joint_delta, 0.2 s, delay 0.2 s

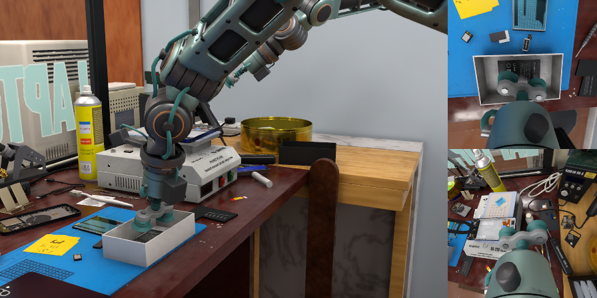R joints 119 23 60 89 41 13 141, 726 -121 980, 75 21 -63, 27 -96 0, 40. L joints 120 33 25 86 28 -20 131, 641 338 795, 26 -11 -96, -29 -96 3, 40. Torso joints 559. Camera 211 950 1090, 43 -87 -23, -90 -44 0

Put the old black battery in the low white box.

R500501500501500500500500 L597595490653460674479500
